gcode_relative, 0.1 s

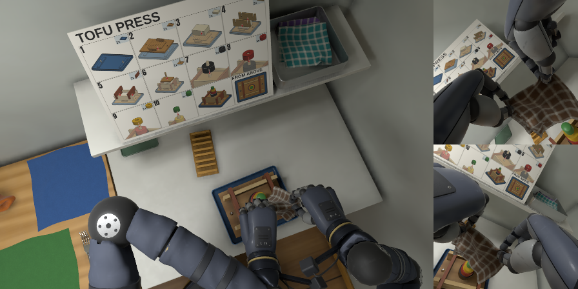R 451 -121 402, 15 23 -96, 95 25 20, 0, tips 15 39 123, 16 54 125, 6 44 66, -10 42 59, -21 41 53. L 439 -38 400, 45 6 -89, -89 2 -45, 0, tips 15 -41 124, 16 -57 125, 7 -44 66, -10 -42 58, -21 -41 53. Base. Camera 352 65 1180, 30 0 -96, 1 -100 1

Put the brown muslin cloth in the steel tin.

T1 G91 G1 X0.2 Y-0.1 Z0.4
M100 (base) 0.0 0.0 -2.9
